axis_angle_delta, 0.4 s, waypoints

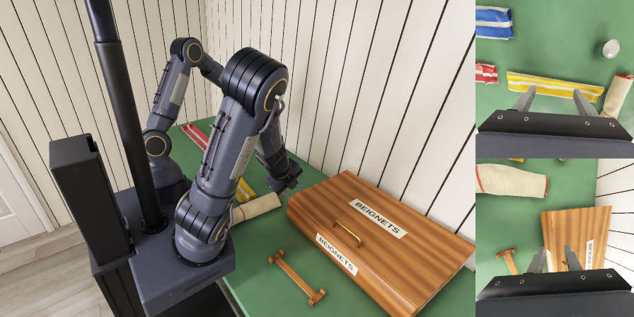R 410 -151 219, 50 0 -87, 87 0 50, 37. L 490 304 197, 0 0 -100, 0 -100 0, 75. Base. Camera -105 -626 794, 44 71 -55, 85 -53 -1

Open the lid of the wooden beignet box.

right rotation: 0.40 -0.02 -0.92 0.8
left rotation: -0.02 -0.05 -1.00 0.9
base: 4.1 -9.6 0.1
